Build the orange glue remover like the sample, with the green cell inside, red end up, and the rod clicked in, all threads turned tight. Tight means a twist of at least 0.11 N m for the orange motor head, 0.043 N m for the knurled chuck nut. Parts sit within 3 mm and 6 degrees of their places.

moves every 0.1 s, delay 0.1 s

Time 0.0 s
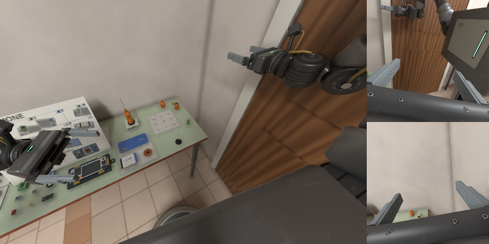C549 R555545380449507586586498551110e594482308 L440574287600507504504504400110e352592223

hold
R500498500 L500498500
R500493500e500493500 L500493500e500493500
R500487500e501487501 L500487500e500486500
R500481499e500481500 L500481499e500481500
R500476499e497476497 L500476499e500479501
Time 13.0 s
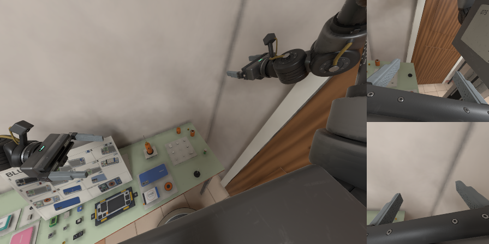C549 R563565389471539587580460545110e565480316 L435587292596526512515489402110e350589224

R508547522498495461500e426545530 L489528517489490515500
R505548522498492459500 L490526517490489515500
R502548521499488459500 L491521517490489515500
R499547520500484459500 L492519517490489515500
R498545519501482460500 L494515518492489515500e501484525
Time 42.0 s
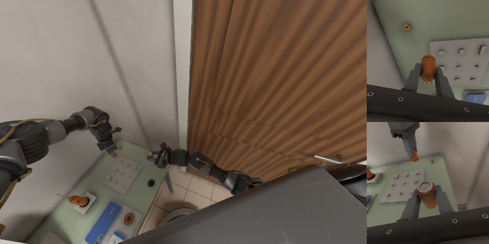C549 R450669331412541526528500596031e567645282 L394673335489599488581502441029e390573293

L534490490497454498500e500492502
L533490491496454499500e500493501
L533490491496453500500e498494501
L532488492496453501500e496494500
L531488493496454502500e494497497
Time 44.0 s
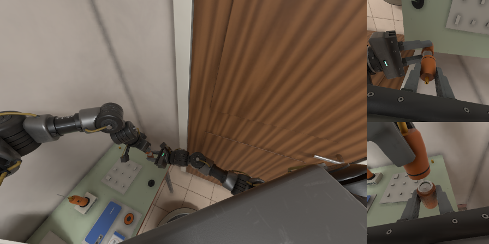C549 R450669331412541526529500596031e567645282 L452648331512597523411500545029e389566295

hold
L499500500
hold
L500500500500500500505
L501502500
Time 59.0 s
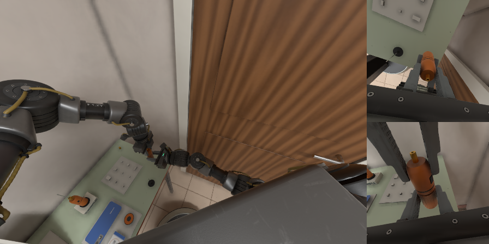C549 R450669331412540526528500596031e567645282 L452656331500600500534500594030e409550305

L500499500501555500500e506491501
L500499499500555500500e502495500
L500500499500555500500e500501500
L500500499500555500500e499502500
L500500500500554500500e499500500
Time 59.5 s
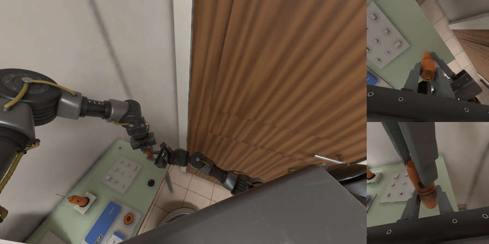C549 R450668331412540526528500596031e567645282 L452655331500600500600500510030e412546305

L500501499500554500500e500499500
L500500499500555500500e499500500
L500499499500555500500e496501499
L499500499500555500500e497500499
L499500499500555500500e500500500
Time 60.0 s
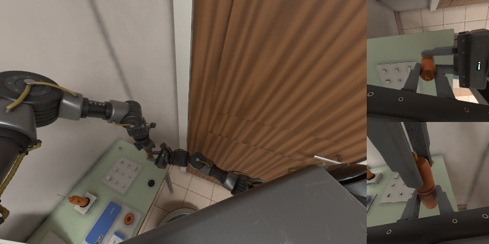C549 R450669331412540526528500596031e567645282 L452656331500600500568500427030e412546305

L499499500500555500500e500497500
L500500499500554500500e499501500
L500500499500555500500
L499500500500555500500
L499500500500555500500
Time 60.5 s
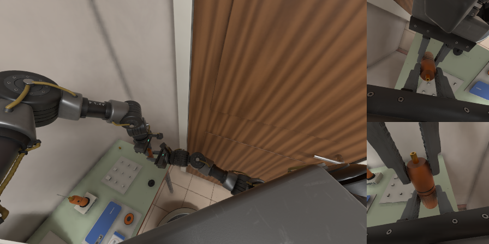C549 R450669331412541526529500596031e567645282 L453656331501600500464500407030e414545305

L500499500501552500500
L500499500501533500500
hold
hold
L499500500500500500500
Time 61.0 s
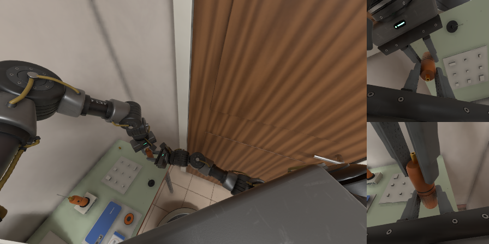C549 R450669331412541526529500596031e567645282 L452656331501600500418501443030e416541306

hold
hold
L500499500500500500511
hold
hold
hold
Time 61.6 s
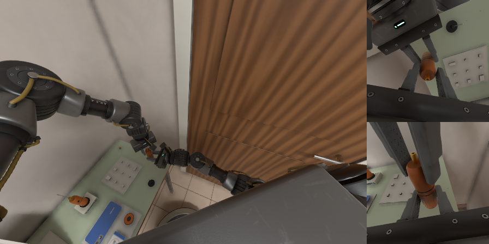C549 R450669331412541526529500596031e567645282 L452656331501600500418500443040e416541306

L500500499501496500500
L500500500500479500500
L500500500500460500500
L501500500500451500500
L500500499500449500500
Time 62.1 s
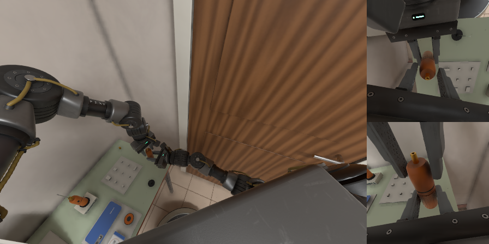C549 R450669331412540526529500596031e567645282 L452656331501600500446501416041e414543305

L500500500500449500500
L500500500499449500500
L500500500500449500500
L500500500500449500500
L500500500500450500500
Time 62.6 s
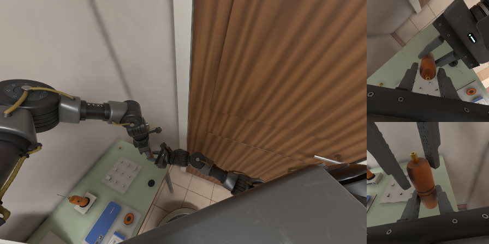C549 R450669331412540526529500596031e567645282 L452656331500600500547500412041e408552304

L501500499500449500500
L501500499500449500500
L500500500500449500500e497510499
L500500500500449500500
L500500500500449500500
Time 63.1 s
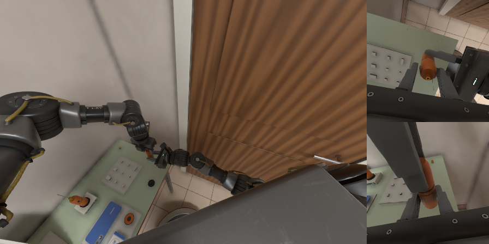C549 R450670331412540526529500596031e567645282 L452656331500600500599500487041e406559303

L500500499500450500500
L500500500500449500500
L500500500499449500500e500501500
L500500500500449500500
L501499500500449500500e501497501
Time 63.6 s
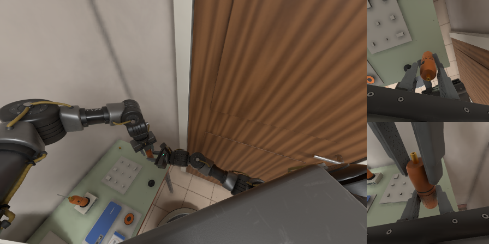C549 R450669331412541526529500596031e567645282 L452655331500600500569500573041e405562303

L500500499500448500500e500497500
L500499500500449500500e500501500
L500500500500451499500e501499501
L499500500499462500500
L500500499499474500500
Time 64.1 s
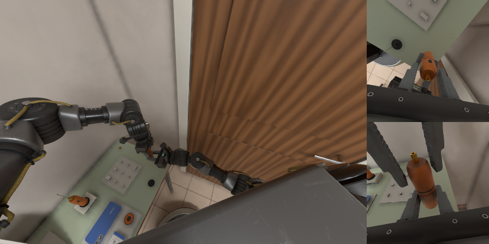C549 R450669331412540526529500596031e567645282 L452656331500600500487500599041e405562303

L501500499500487500500
hold
hold
L500500500500501500484
hold
L500500500500500500500
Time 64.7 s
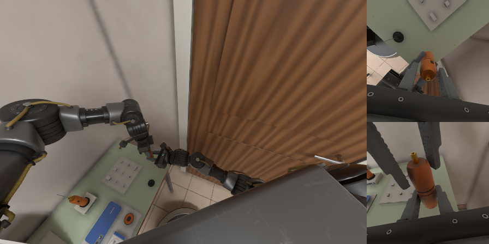C549 R450669331412540526529500596031e567645282 L452656331500600500476500597041e404563303

hold
hold
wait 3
L500500500500522500500
L500500499500545500500e503488502
L500500499500554500500
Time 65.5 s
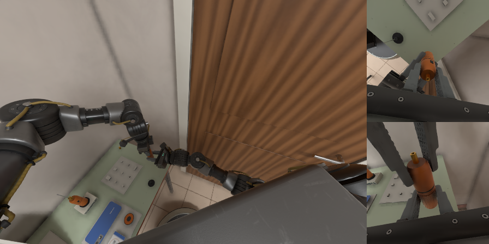C549 R450669331412541526529500596031e567645282 L452656331500600500498500600030e405560303

L500500499500554500500
L500500500500554500500
L500500500501555500500e506484503
L500500500501554500500
L500500499500554500500
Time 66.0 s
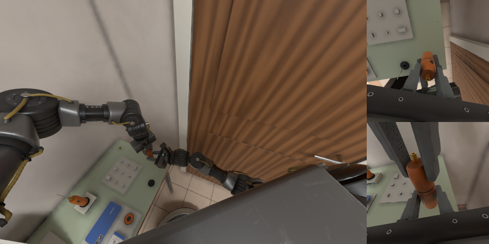C549 R450669331412541526528500596031e567645282 L452656331501600500578499563030e407555304

L500500499500554500500
L500500499501554500500
L500500499501554500500
L500500499500555500500
L500500500500555501500e505492501
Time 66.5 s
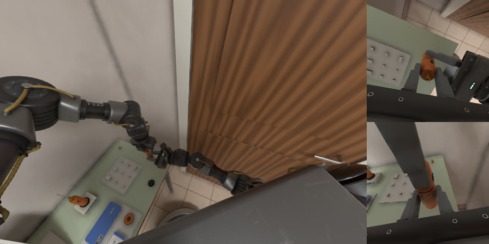C549 R450669331412541526528500596031e567645282 L452656331501600500591499458030e411547305

L500500500500554501500
L500500499500555500500e500499500
L499500499500555500500e498503500
L499500499501554500500e500502500
L499500500501554500500e501501500
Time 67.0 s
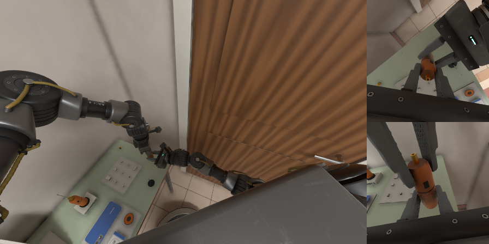C549 R450669331412540526528500596031e567645282 L452656331501600500523500403030e412547305

L500500500500555500500e501500500
L500500500500551500500
L500500499500532500500
L500499499500512500500
L500500499500503500500
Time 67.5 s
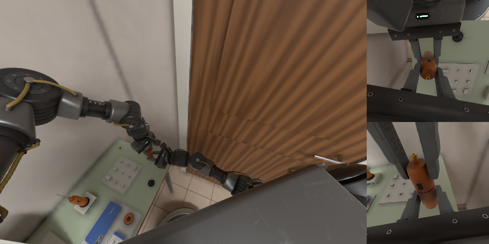C549 R450669331413540527529500596031e567645281 L452656331501600500441501419030e413545305

hold
L501500499500501500516
hold
hold
hold
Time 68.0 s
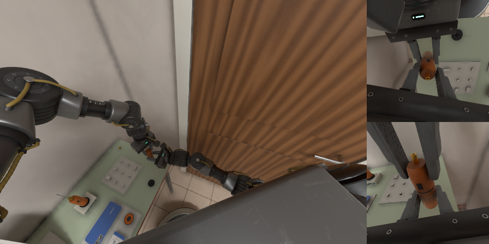C549 R450669331412540526529500596031e567645282 L452656330501600500438501421046e413545305

L500498500
L500487500
L499475501500498500500
L493469503501490501500
L486471505502481501519
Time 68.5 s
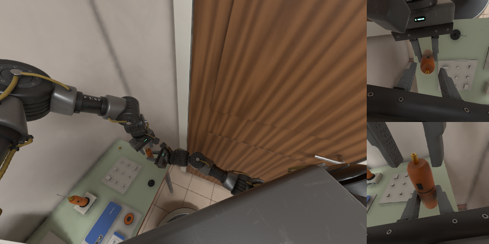C549 R450669331412540526529500596031e567645282 L451647331500600501443501418045e411538304

L478482509504469501500
L471495511506459501500
L469504513506456500500
L469507513507455499500
L469508513508454498500
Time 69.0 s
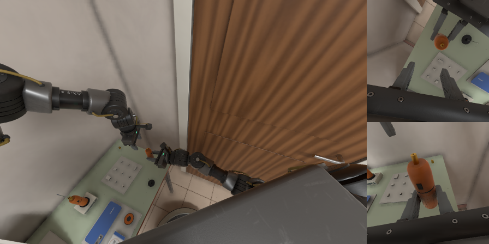C549 R451669331412541526529500596031e567645282 L437644337496599510511510401065e400539300

L469509512508455498500
L469512512508455497500e482515493
L470514511508456496500
L470515511509456496500
L471518511509456496500
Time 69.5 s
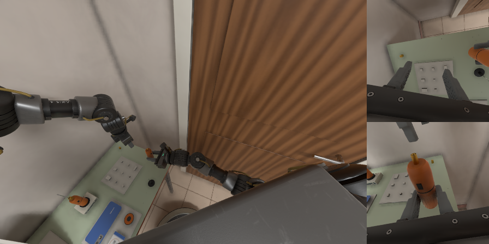C549 R450669331412540526529500596031e567645282 L422650343491598518576518438064e392547297

L471520511509456496500
R501500497 L473522510509457496500
R504500490 L474525510510457496500
R506499482 L474527509511457497500
R508499476 L474529509512458497500
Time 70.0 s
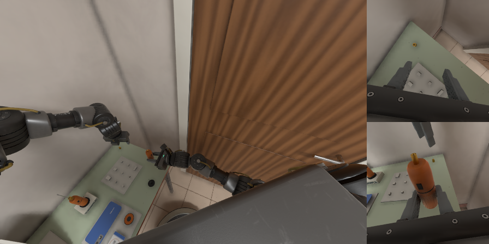C549 R452669328412541526528500596031e568645280 L407662348481595523597516517064e387561294

R508499475 L475531509512459496500e504531497
R506500482 L475534510512463496500e507532498
R503500490 L477535511511469497500
L483532510507481498500
L489525508
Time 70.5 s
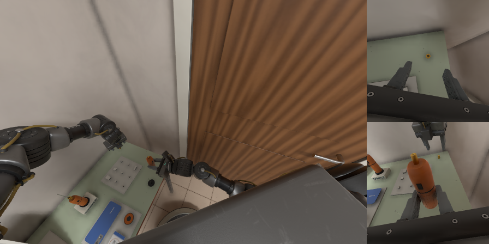C549 R455669319412541526529500596031e573647272 L393681354470592525565500576064e391581292

L496513504
L500504501
hold
hold
hold
hold
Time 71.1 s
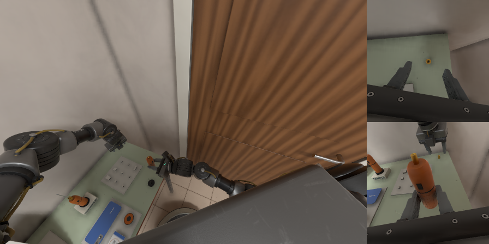C549 R454669319412540526529500596031e573647273 L391685355470592526565500576064e392583292

L501500500
hold
R500499500 L501500500
hold
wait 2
L496509503
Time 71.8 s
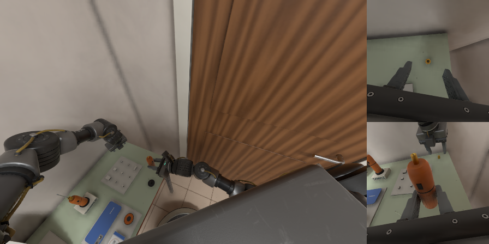C549 R454668319412540526529500596031e573647273 L392685355470592526565500576064e393583292

L493517506
L493520506
L495516505
L497509503
hold
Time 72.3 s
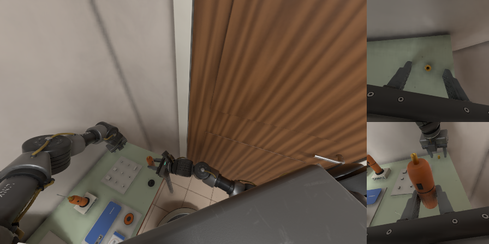C549 R454668319412541526529500596031e573647273 L389693357470592525565500576064e399590293

hold
hold
L500500500500499500460
L500500500500499500460
L500500500500500500460
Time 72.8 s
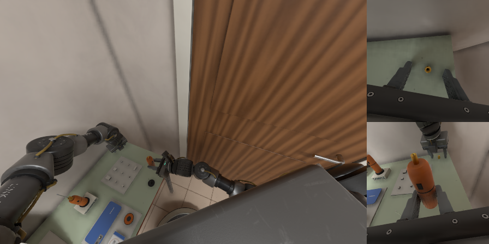C549 R454668319412540526529500596031e573647273 L388693358470592525564500577064e399590293

L500500500500500501460
L500500499500500501460
L501500499500500500468
L500499500
hold
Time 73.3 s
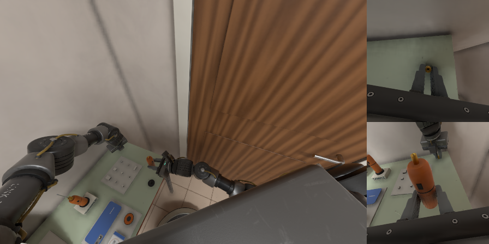C549 R454668319412540526529500596031e572647273 L389693358469592525564500577012e399590293

L500498500
L500488500
L501476499500499500500
L508465493500492499500
L518460485499483499500
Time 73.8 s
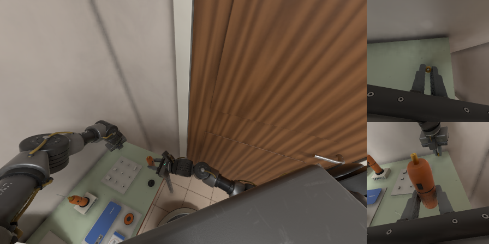C549 R454668319412540526529500596031e573647273 L389686357469592525563500578012e394584293

L526458479499475500500e504479509
L532460476500471501500e514481513
L535461475501469501500e521477517
L536463473501467502500e529472520
L537465472501466503500e538461523
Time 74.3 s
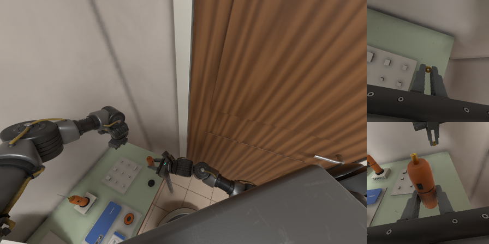C549 R454669319412540526529500596031e572647273 L403667347462592512525498597012e397575297

L538466472501466503500e543454522
L539467473502465503500e542456516
L542468473502465502500e538462512
L545472473502465500500e534468507
L546476475501465498500e528471504
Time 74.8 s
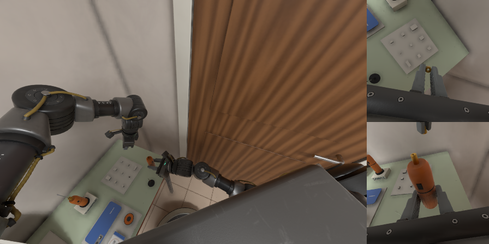C549 R454669319412540526529500596031e572647273 L425647332458590488458493590012e419550307

L548480477500465496500e524476502
L550484479500465494500e517478500
L549489481498467494500e512482499
L544495483497471495500e509494500
L528507489497481497500e505508502
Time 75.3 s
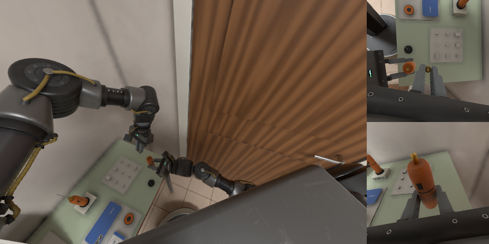C549 R454669319412540526529500596031e572647273 L448639322477592469416496554012e428540308

L513517495498491498500e503515502
L504514499e502510501
Le501503500
L500499500
hold
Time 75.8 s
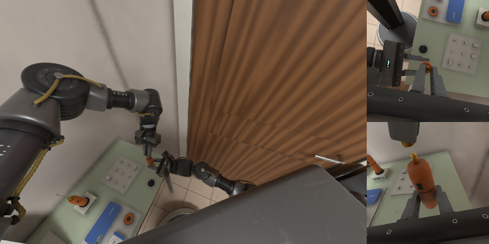C549 R454668319412541526529500596031e573647273 L456643319485592463407500538012e430543308

R500499499
hold
L500501500
L501503500501500501500
L502504500
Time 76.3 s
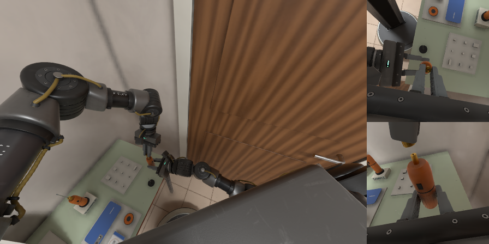C549 R454668319412540526529500596031e573647273 L456643319485592463407500538012e429543308

L501504500
L500503500500502500500
L500503500500506500500
L500502500500513500500
L500502499500521500500
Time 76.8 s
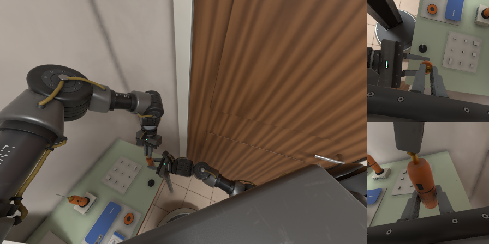C549 R454668319412541526529500596031e573647273 L457645319482592465410499544012e433544308

L500502499500530500500
L500502500500539501500
L500503500500547501500e521493499
L500503500500552500500
L500502500500553500500e504498500
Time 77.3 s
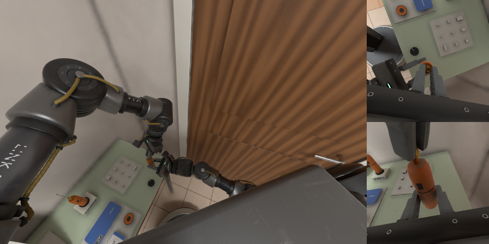C549 R454668319412540526529500596031e572647273 L456646319465592481450499587012e441541308

L499501500500550500500
L500501500500537500500
L500500500500517500500
L501500500
hold
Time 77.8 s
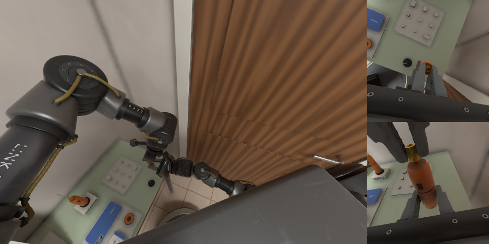C549 R454669319412540526529500596031e573647273 L457648319461592509521499598012e443540308

hold
L500500500500500500510
hold
hold
hold
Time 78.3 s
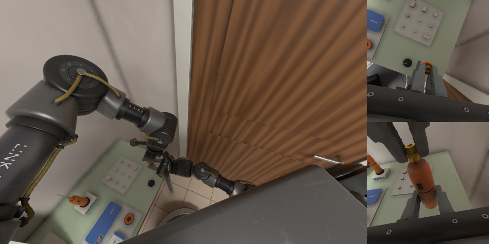C549 R454669319412540526529500596031e572647273 L457648319461592509522499598022e443540308

L500500500499500497500
L500501500498500492500e471505501
L499502500497500486500
L497503499495500480500
L498502499496494478500
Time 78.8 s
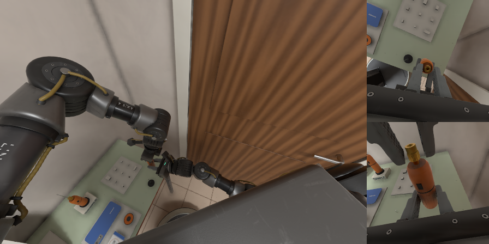C549 R454669319412540526529500596031e572647273 L456648319472596507522500598022e432540308

L500501499497484480500
L501500500499471486500
L501500500500457494500
L501500500500447498500
L501500500500445500500
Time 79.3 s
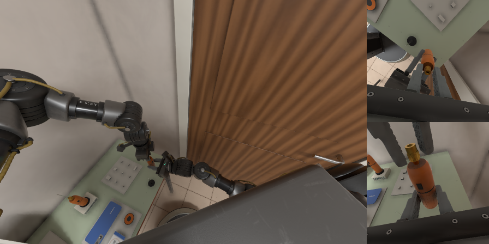C549 R454669319412541526529500596031e573647273 L457648319500600500470500595022e407547304

L500500500501446500500e495510499
L500500500501448500500
L500500500500454500500
Re500500501 L500500500500465500500e498504500
L500500500500479500500
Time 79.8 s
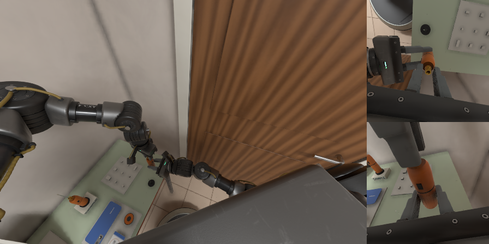C549 R454669319412541526529500596031e573647273 L457648319500600500408500539022e405551303

L500499500500491500500
hold
hold
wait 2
L500500499500500500478
hold
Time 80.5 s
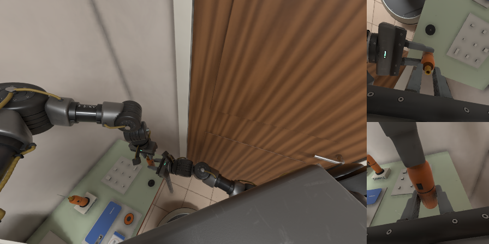C549 R454669319412540526529500596031e573647273 L456648319500600500402500521022e405552303

hold
hold
hold
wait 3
L500500500500523500500
L500500500500545500500
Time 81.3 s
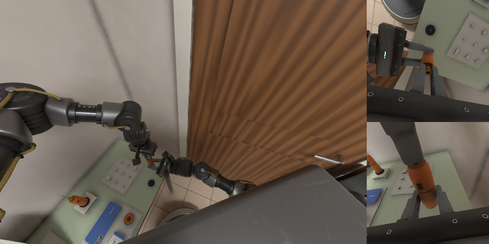C549 R454669319412541526529500596031e573647273 L456648319500600500402500521012e405552303

L501500500500553500500e503490501
L501500499500553500500
L500499499500553500500e506488501
L500499500500554500500
L500500500500555500500
